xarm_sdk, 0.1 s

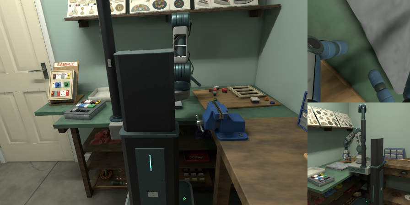R 442 -182 97, 2 -3 -100, 95 30 0, 54, tips 0 -36 157, 124 0 138, 0 36 157, -123 0 139. Base. Camera -894 -99 539, 92 10 -37, 8 -100 -6
arm.set_servo_cartesian([441.6, -182.4, 96.9, 179.7, 2.1, 107.5])
arm.set_gripper_position(284)
arm.move_thumb(0.0, -36.1, 157.5)
arm.move_index(124.2, 0.0, 138.0)
arm.move_middle(0.0, 36.5, 157.4)
arm.move_ring(-123.5, 0.0, 138.7)
base.move(0.0, 0.0, 0.0)

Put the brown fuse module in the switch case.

arm.set_servo_cartesian([433.6, -246.5, 96.8, 179.7, 2.1, 91.5])
arm.set_gripper_position(285)
arm.move_thumb(0.0, -35.8, 157.3)
arm.move_index(124.5, 0.0, 137.7)
arm.move_middle(0.0, 36.9, 157.3)
arm.move_ring(-123.7, 0.0, 138.3)
